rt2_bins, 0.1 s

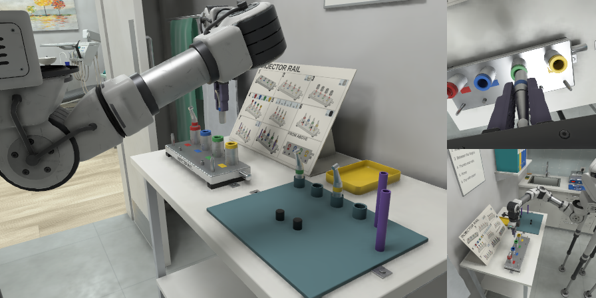R 730 221 172, 0 0 -100, -17 -99 0, 17. Base. Camera 155 -544 370, 57 76 -32, 79 -61 -5

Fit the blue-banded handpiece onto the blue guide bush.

0 128 145 124 128 128 128 230 128 128 128
